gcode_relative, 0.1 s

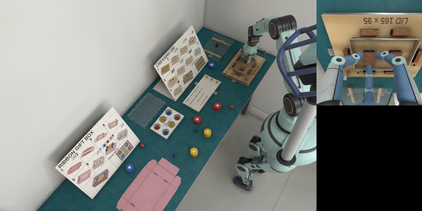R 387 -395 46, 0 0 -100, 50 87 0, 29, tips 0 -24 146, 21 12 146, -17 9 145. Base. Camera 52 911 1443, 38 -39 -84, -80 -59 -8

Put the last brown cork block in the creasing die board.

G91 G1 X0.1 Y0.1 Z-2.3 A0.0 B0.0 C0.0 S13.4
